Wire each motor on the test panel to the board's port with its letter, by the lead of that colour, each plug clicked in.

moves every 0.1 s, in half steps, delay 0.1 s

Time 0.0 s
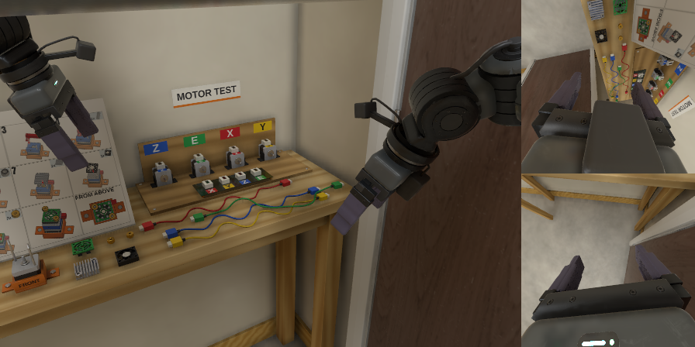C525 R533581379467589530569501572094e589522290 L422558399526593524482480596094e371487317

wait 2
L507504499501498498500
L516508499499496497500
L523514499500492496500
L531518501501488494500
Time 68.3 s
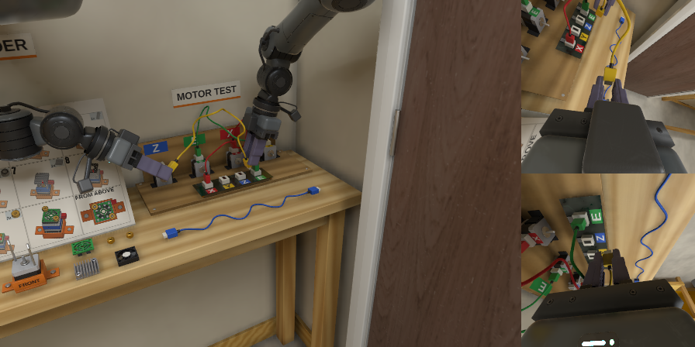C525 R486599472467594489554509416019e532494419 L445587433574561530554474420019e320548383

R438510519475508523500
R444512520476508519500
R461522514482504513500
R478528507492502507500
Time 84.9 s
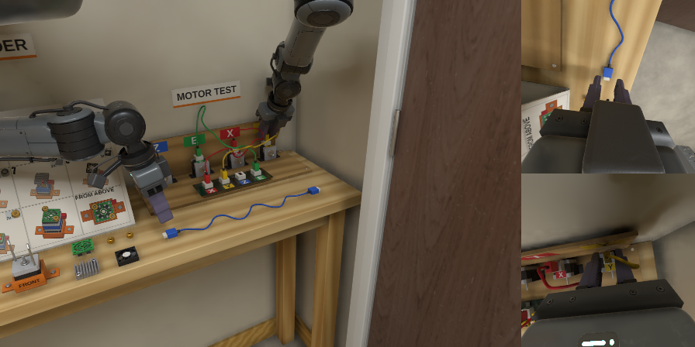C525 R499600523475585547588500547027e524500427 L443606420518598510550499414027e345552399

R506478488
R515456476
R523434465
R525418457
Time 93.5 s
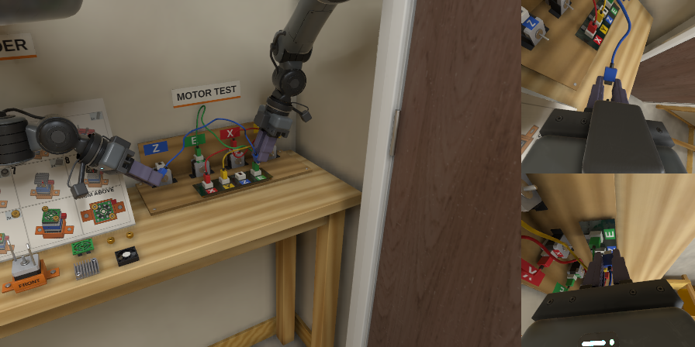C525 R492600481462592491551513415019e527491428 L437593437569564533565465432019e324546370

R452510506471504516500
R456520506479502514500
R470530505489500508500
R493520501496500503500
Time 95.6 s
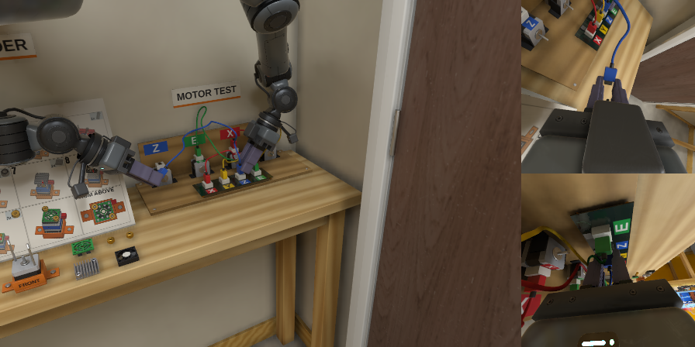C525 R482609483449581473547500412019e501503443 L438593437569564533565465432019e324546370

hold
hold
R499516493
R499518493
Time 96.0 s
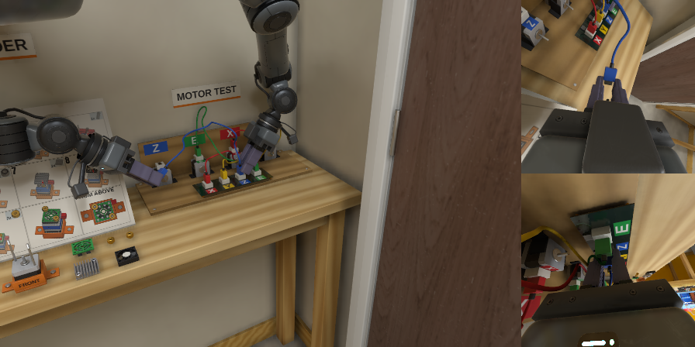C525 R482610483449582473547500412019e500504443 L438593437569564533565465432019e324546371

R499516493
R499512493
R501506494
R503498495
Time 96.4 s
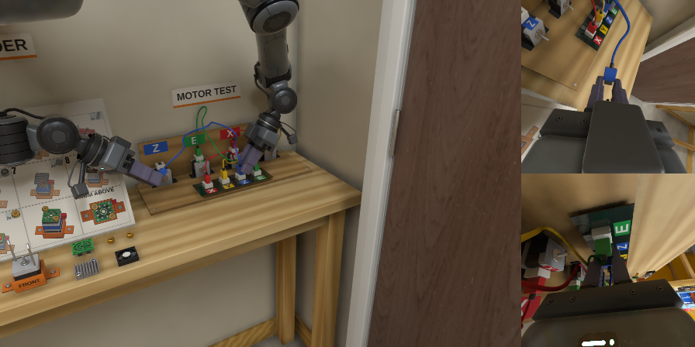C525 R482610483449582473548500412019e500504443 L438593437569564533565465432019e324546371

hold
R503496495
hold
hold
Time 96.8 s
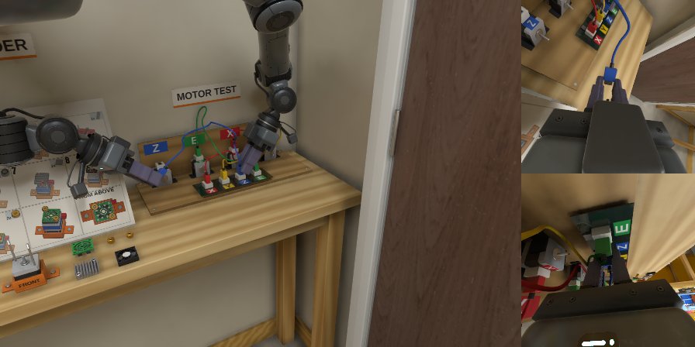C525 R482610483450583474547501412019e502503443 L437593437569564533565465432019e324546370

R502500496
R500504500497500501510
R500504500497500501508
hold
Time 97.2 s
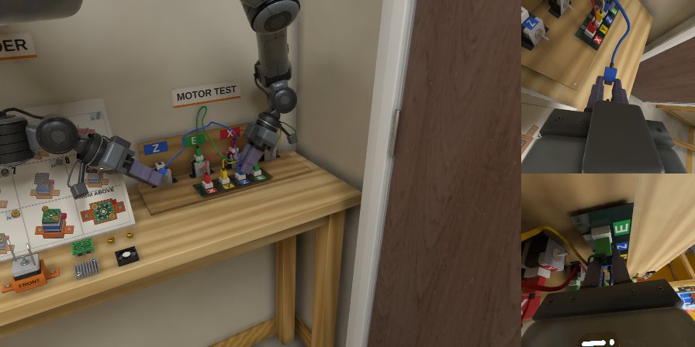C525 R482610483450582473547500412019e501503443 L437593437569564533565465432019e324546370

hold
R500498500
R512480506
R526460511502498501500
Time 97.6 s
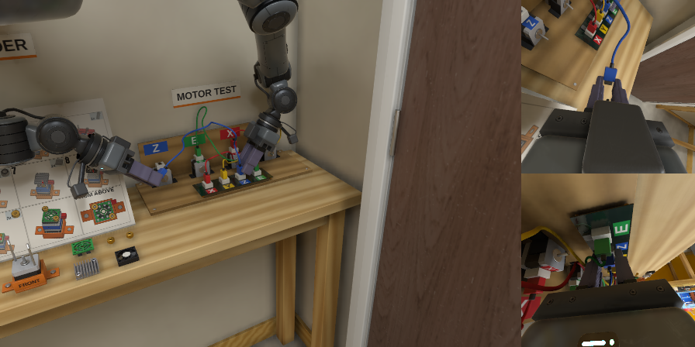C525 R482609483450582472548500412027e500504444 L437593437569564533565465432019e324546370

R530446500506490505500
R525442482511482513511
R519452465516478517500
R508462455518476518500
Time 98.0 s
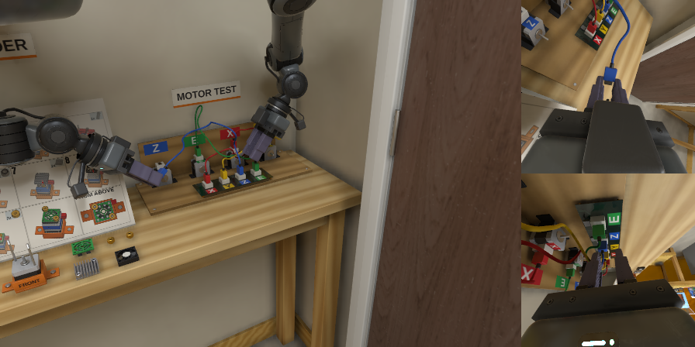C525 R488598481447580473555509417027e510496441 L438593437569564533565465432019e324546371

R500466453518474518500
R496468455519474519500
R495472454519474519500
R491472452519474519500
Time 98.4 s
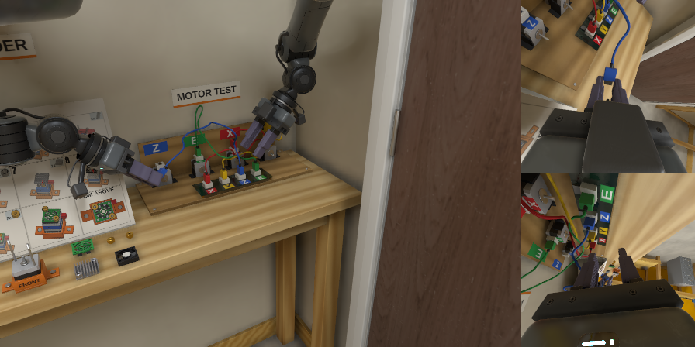C525 R488591471441577474568529432038e525489430 L437593437569564533565465432019e324546371

R486474454519476519500
R483476455519476519500e531480462
R478478457521476520500
R473480457522476518500
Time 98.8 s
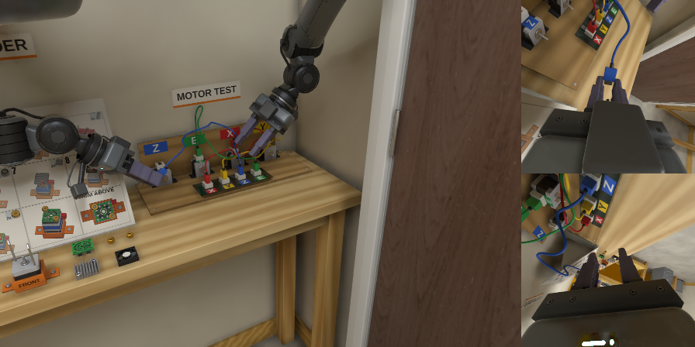C525 R484585461436572473574548452038e534485421 L437593437569564533565465432019e324546371

R469482457522476518500
R463484458522476518500
R456486459523478517500
R451490461523478517500
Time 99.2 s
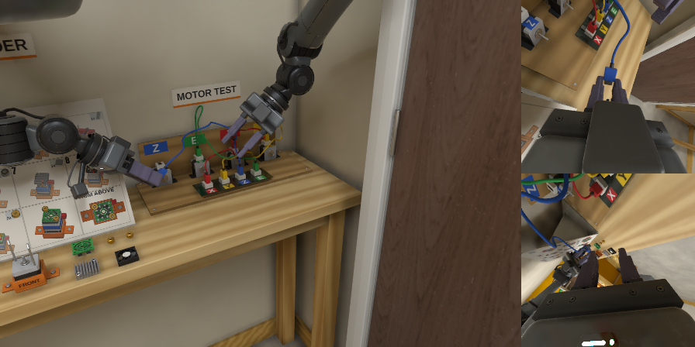C525 R478581452432568473573563473038e539483414 L437593437569564533565465432019e324546371

R442494461525478517500
R434496461526478516500 L500500500501500498500
R425500463527478514500
R420506467526480511500
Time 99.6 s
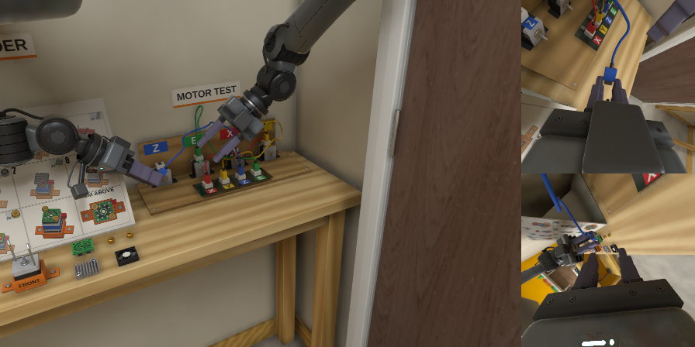C525 R463580443428564474566575502038e541484409 L438593437570564533564465432019e324546371

R420520481519486507500e483522523
R426530495511492506500
R441532505505496503500
R460528508
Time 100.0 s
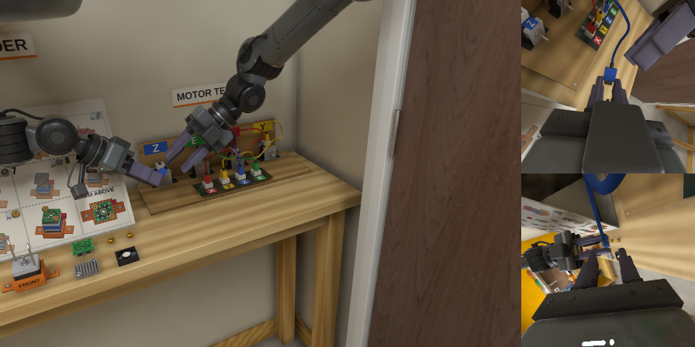C525 R448584439427564475561577517038e537489413 L437593437570564533564465432019e324545370

R478516507
hold
hold
hold
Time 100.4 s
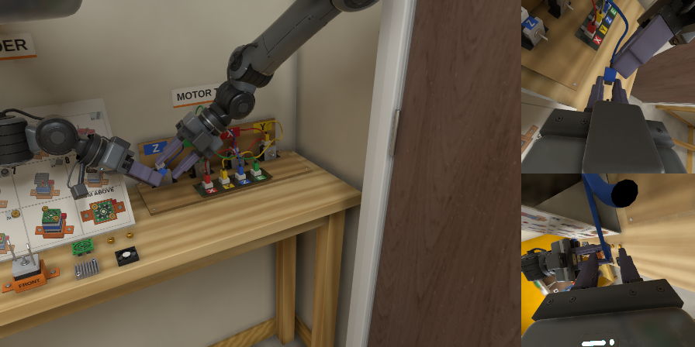C525 R442588440427564475561577518038e534493417 L438593437570564533564465432019e323545370

hold
R496504500
R490506502
R487506502
R489506503501500498500
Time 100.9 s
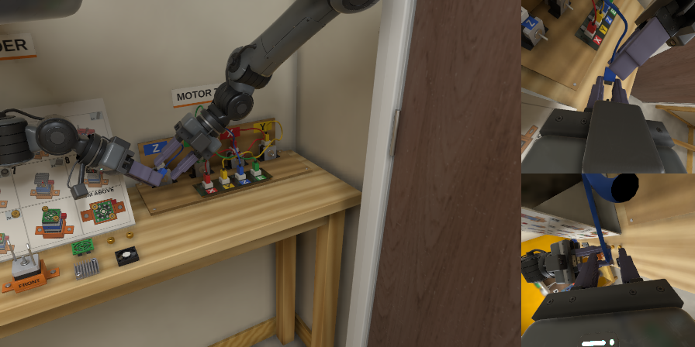C525 R441588440427564475561577518038e534494417 L437593437570564533564465432019e323545370

R493504501
hold
hold
R500500500500500500462
hold
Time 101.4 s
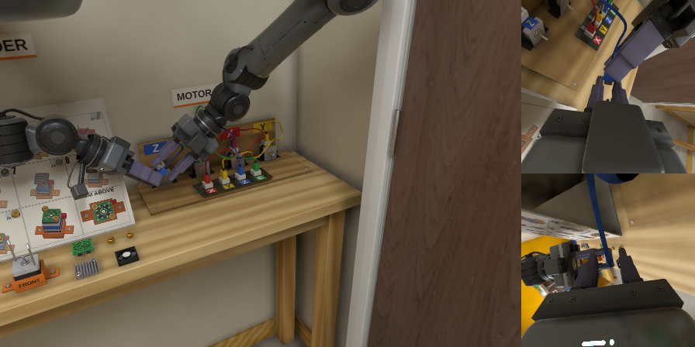C525 R439589441428564475562576518038e533494418 L437593437570564533564465432019e323545370

hold
hold
hold
R498500499
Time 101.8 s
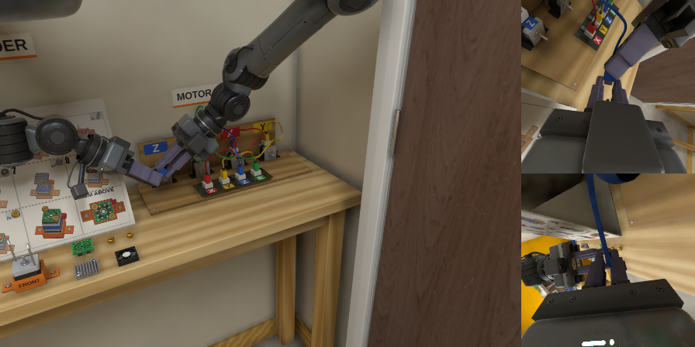C525 R439589441428565475562576518011e533494418 L437593437570563533564465432019e323545370

hold
hold
L502502501499500502510
L502502501499500502508
hold
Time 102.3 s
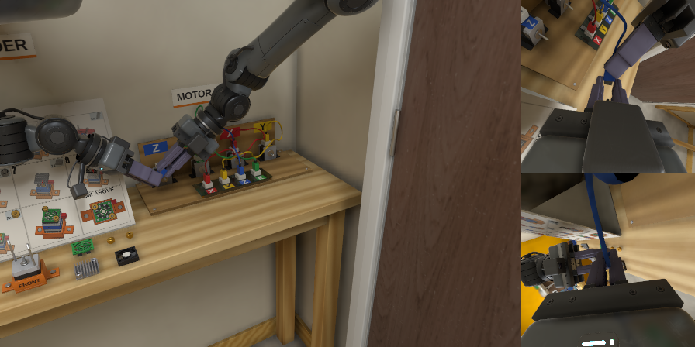C525 R439589441428564475562576518011e533494418 L437593437570564533564465432019e323545370

L500500500500500500500
L500500500
hold
R506492510 L493494496
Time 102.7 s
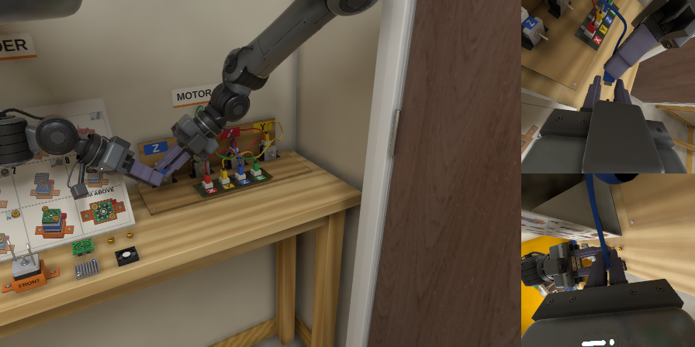C525 R439589441428564475562577518011e533494418 L437593437570564533564465432027e324546371

R514476525504500497500 L478480491
R508462531509498491500 L466472478
R492454523517496484500 L462472460
R478456516525496479500 L469480452500500500540
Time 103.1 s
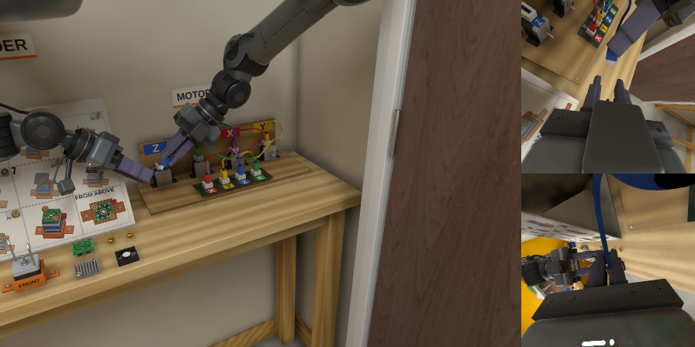C525 R441584445430567477564574521011e534491419 L433589434570564533565465432027e319543368

R474466516528498476500 L479490458500500500540
R472476519530498477500e490480524 L490498472500500500540
R470486523529498479500e484486530 L498500487500500500540
R471496525531500480500e476498533
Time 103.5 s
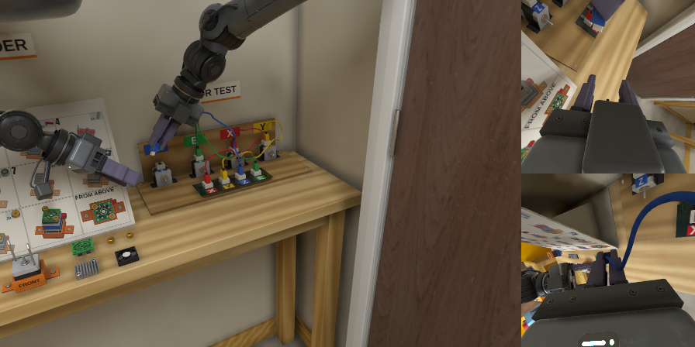C525 R435576450444583494575554538011e533486422 L428587425570564533564465432052e313538362

R470506527533502481500e471506534
R467514528532502483500
R468520531532504483500
R469526533532504483500
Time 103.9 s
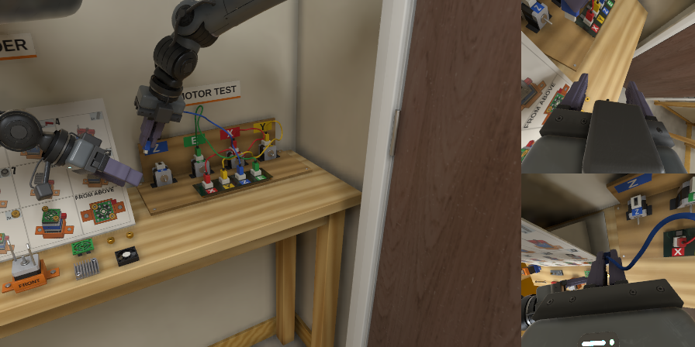C525 R428578456457589515582532547011e527486430 L428586425570564533564465432071e313538362

R468532535532504483500
R468540540532506483500
R470548541532506483500
R490548549527506487500
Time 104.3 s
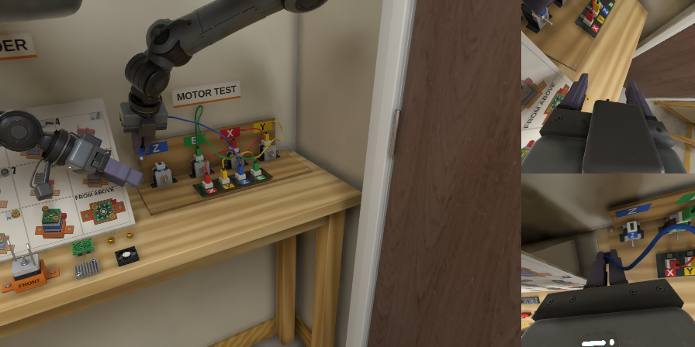C525 R421586464470588537587509549011e516494437 L428586425569564533564465432071e313538362

R524546558514504494500
R546534554 L502500501
R548514541e522480493
R533502524
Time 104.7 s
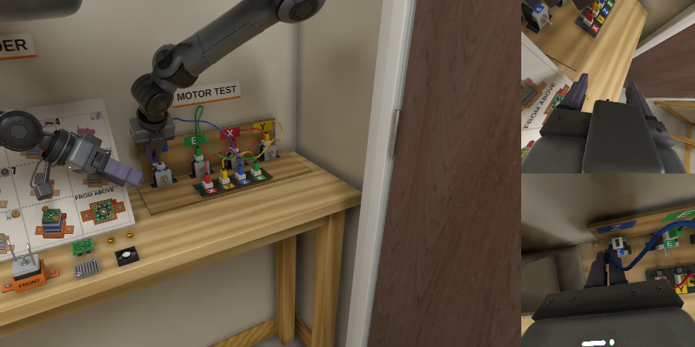C525 R426595475475585546588500547011e512498438 L428586425570564533564465432071e313538362

R515500510
hold
hold
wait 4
R495504506
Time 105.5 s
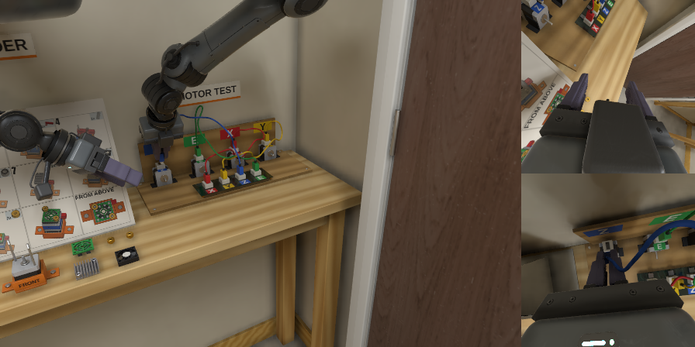C525 R429595477475585546588500548011e515496438 L428587425570564533564465432071e313538362

R491510513
R488508523
R486504527
R489502521
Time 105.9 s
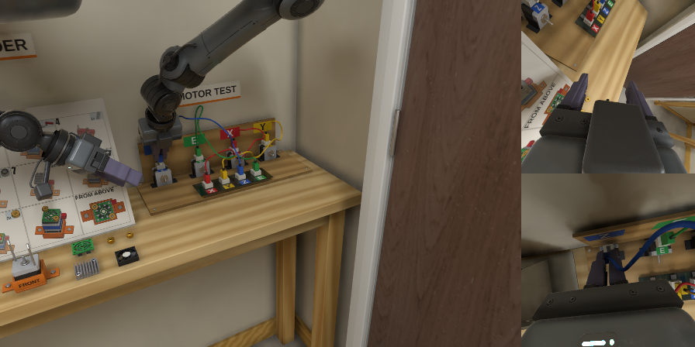C525 R427596480475585546588500548011e512497439 L428587425570564533564465432071e313538362

R495504509
R499508502
R500510500
R498506495
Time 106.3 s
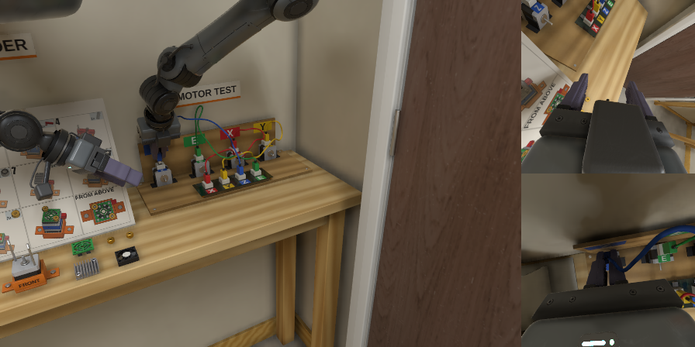C525 R426597483475585546588500548011e510498440 L428587425570564533564465432071e313538362

R498504490
R502504492
R506504497
R504504502
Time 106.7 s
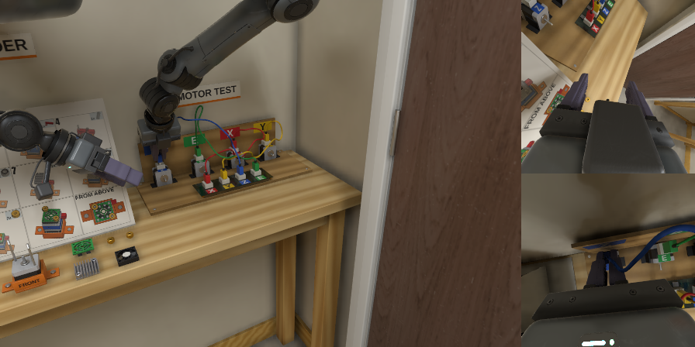C525 R426598483475585547588500547011e510498440 L428587425570564533564465432071e313538362

R501504507
R495504504
R491502500
R496504495
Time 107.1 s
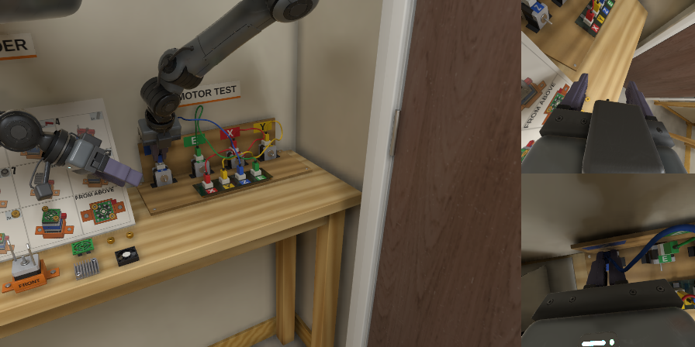C525 R426598483474585546588501548011e510498440 L428587425570564533564465432071e313538362

R501506494
R503518490 L498500499
R504528488
R502528488
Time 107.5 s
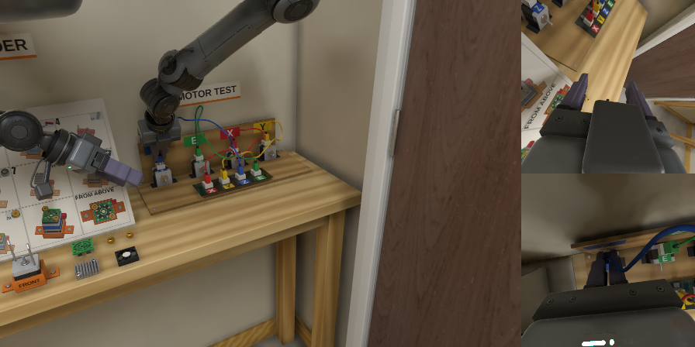C525 R426598483475584547588500547011e510499440 L428586426570564533564465432071e313538362

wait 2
R502522488
R503524486
R502522488
R503518490
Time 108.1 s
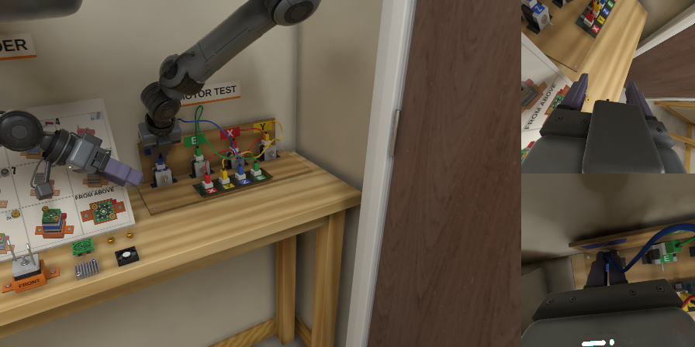C525 R426599483474584548588500547011e510500439 L428587426570564533564465432071e313538362

R505508496
R506500501
R505498503
R505498503499500497500
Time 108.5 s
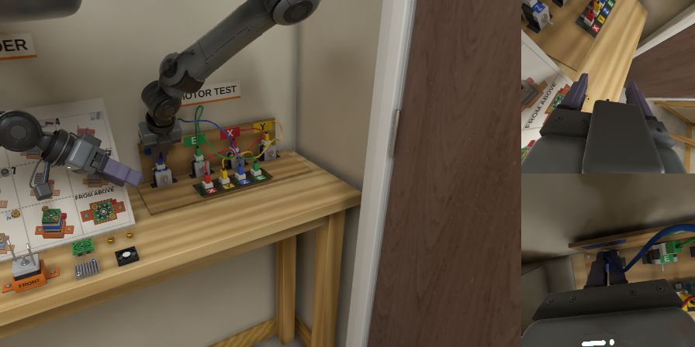C525 R426599483474585546588501548011e510499439 L428587425570564533564465432071e313538362

hold
hold
R503500499
R501502498501500498516
hold
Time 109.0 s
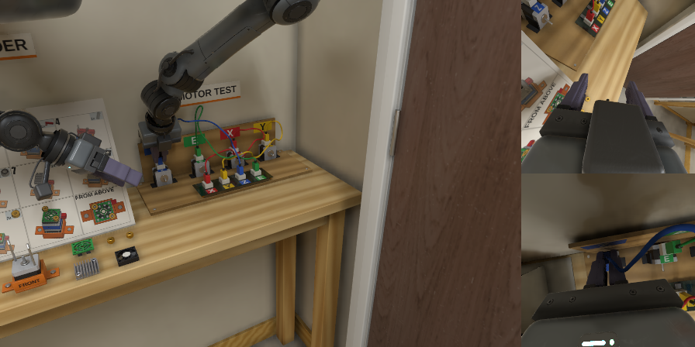C525 R426599483474585546588501548011e510499440 L428586425570564533564465432071e313538362

R501504498
hold
R499500502
hold
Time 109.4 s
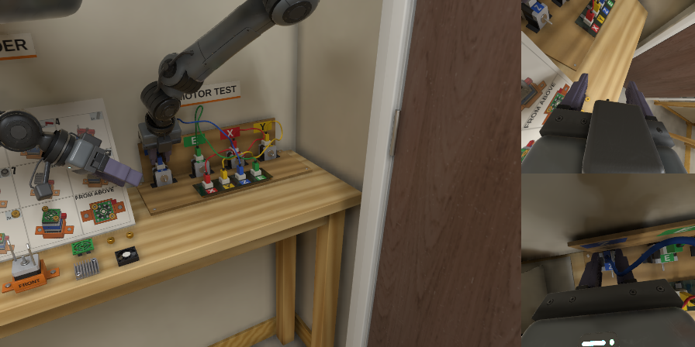C525 R426600483475585546588500548027e509499440 L428587425570564533564465432071e313538362

R501496498
R506482489
R512464481
R516444470
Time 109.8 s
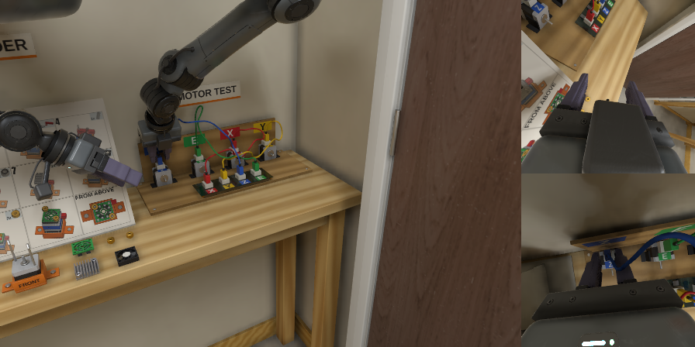C525 R427597482475585546588500548027e511498439 L428587425570564533564465432071e313538362

R520432461e540460487
R523424460e540456485
R524424458500500500540e540458480
R520428457498498499540e536458483
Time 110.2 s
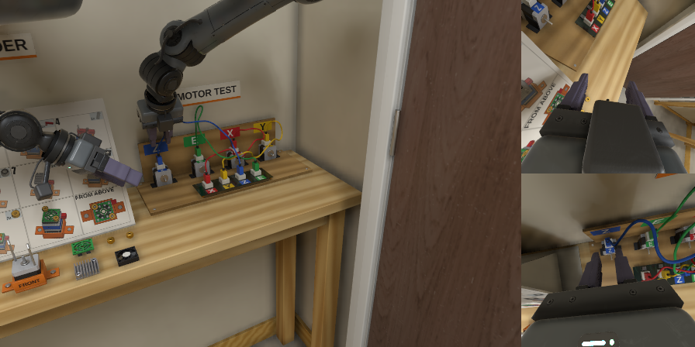C525 R431581473475585546588500548027e519490436 L428586425570564533564465432071e313539362

R520438457497494496540e530460486
R517454464497492496540
R511472470497494496540
R504488484498496499531
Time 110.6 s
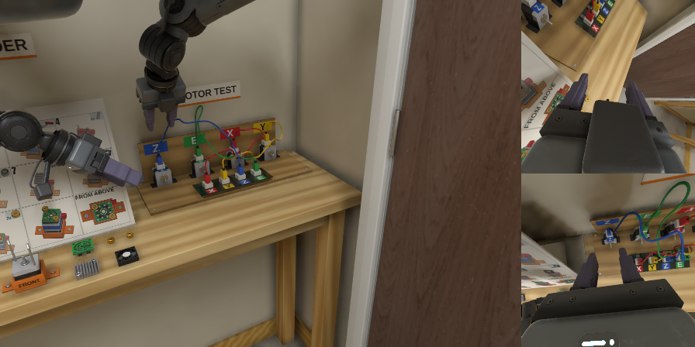C525 R435570465474586544586499551039e526482432 L428587425570564533564465432071e313539362

R502496496498498499500
R500500500
hold
hold
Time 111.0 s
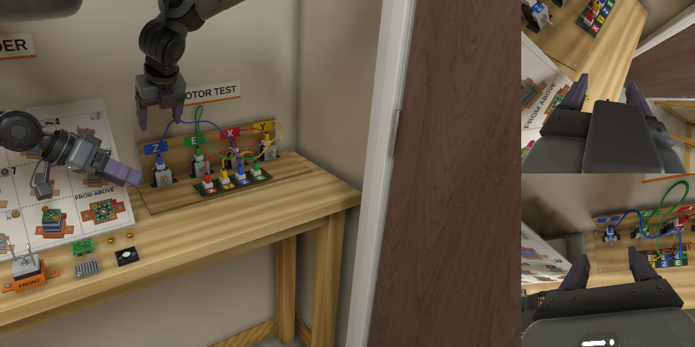C525 R436568463474587543585499553070e526481432 L428587425570564533564465432071e313539362

hold
hold
hold
hold
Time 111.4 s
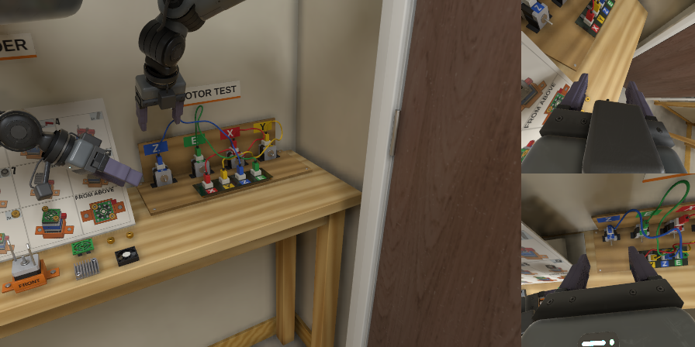C525 R436568463474587543585499553070e526481432 L428587425570564533564465432071e313539362

hold
hold
hold
hold
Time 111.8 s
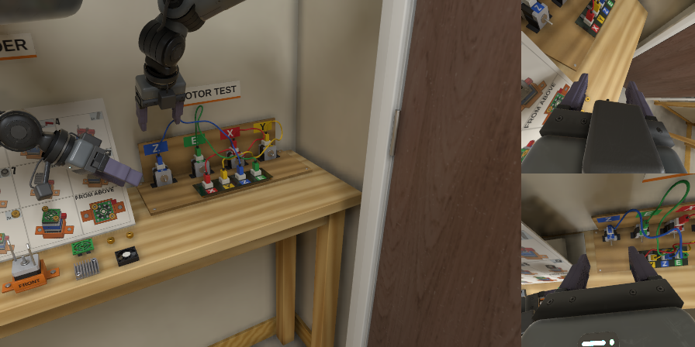C525 R436568463474587543585499553070e526481432 L428587425570564533564465432071e313539362

done
